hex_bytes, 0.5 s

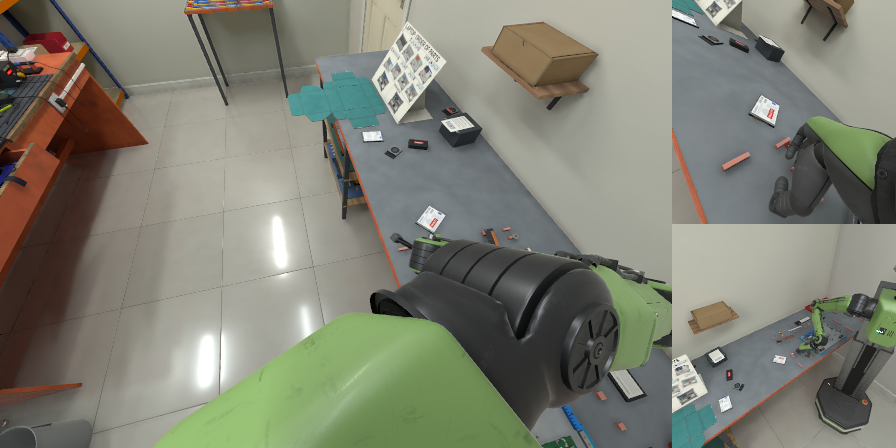R 269 645 271, 2 100 1, 77 -2 64, 17, tips 17 24 106, 17 69 108, 6 44 74, -10 40 66. Base. Camera 693, 0 86 51, 100 0 0

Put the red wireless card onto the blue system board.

7E88098068027F381DD278008008008008008008008008008008008009BB7F7735
